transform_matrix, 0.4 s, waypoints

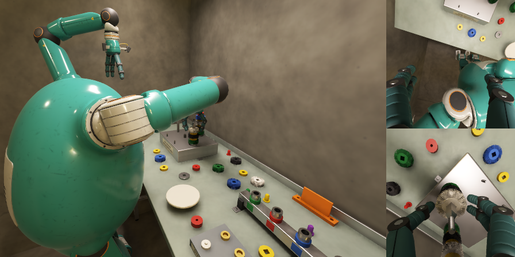R 499 49 162, 0 1 -100, -56 83 1, 61, tips 0 -40 146, 12 39 147, -12 38 147. L 189 266 427, 0 0 -100, 0 -100 0, 126, tips 0 75 145, 12 -74 147, -12 -74 147. Base. Camera -141 -648 489, 64 70 -33, 75 -66 3
right matrix: -0.831 -0.557 0.002 0.499 -0.557 0.831 0.009 0.049 -0.007 0.006 -1.000 0.162; gripper: 0.061; thumb: 0.000 -0.040 0.146; index: 0.012 0.039 0.147; middle: -0.012 0.038 0.147
left matrix: 1.000 0.000 0.000 0.189 0.000 -1.000 -0.003 0.266 0.000 0.003 -1.000 0.427; gripper: 0.126; thumb: 0.000 0.075 0.145; index: 0.012 -0.074 0.147; middle: -0.012 -0.074 0.147
base: 0.000 0.000 0.000

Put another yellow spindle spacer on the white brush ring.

right matrix: -0.892 -0.451 0.005 0.495 -0.451 0.892 0.010 0.039 -0.008 0.007 -1.000 0.230; gripper: 0.046; thumb: 0.000 -0.032 0.145; index: 0.012 0.033 0.146; middle: -0.012 0.032 0.146
